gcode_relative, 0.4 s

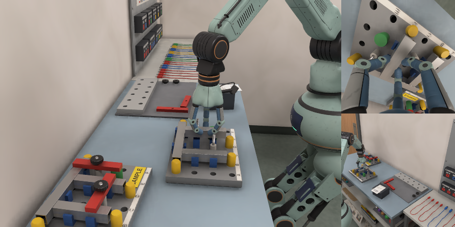R 420 362 933, 1 -2 -100, -2 100 -2, 24, tips 0 -27 147, 13 9 145, -15 9 145. Base. Camera 425 1221 1370, 11 -91 -41, -99 -12 0

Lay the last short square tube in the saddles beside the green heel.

G91 G1 X0.0 Y0.4 Z-13.6 A0.0 B0.0 C0.0 S8.8
